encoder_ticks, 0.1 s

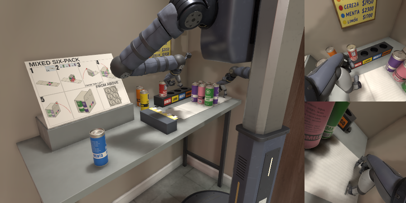R joints 1 29 -1 87 33 -49 -21, 505 -378 813, 4 -14 -99, 96 28 0, 46, tips 15 5 122, 15 88 123, 6 44 74, -10 40 66, -21 39 60. L joints 41 40 -83 126 3 -76 113, 424 47 957, 12 -43 -89, -96 -28 0, 14, tips 17 -27 107, 17 -68 107, 6 -43 71, -10 -40 65, -21 -39 59. Torso joints 832. Base. Camera -522 622 1254, 86 -38 -33, -41 -91 -3
2054,2375,2031,3036,2427,1485,1812,46,15,5,122,15,88,123,6,44,74,-10,40,66,-21,39,60,2513,2503,1106,3483,2084,1186,3339,14,17,-27,107,17,-68,107,6,-43,71,-10,-40,65,-21,-39,59,832,0,0,2048

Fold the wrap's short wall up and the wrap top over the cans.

2053,2374,2031,3035,2427,1486,1812,45,16,5,122,15,89,123,6,44,74,-10,40,66,-21,39,60,2490,2507,1091,3453,2061,1196,3328,23,16,-20,108,17,-73,108,6,-43,75,-10,-41,66,-21,-39,60,832,0,0,2048
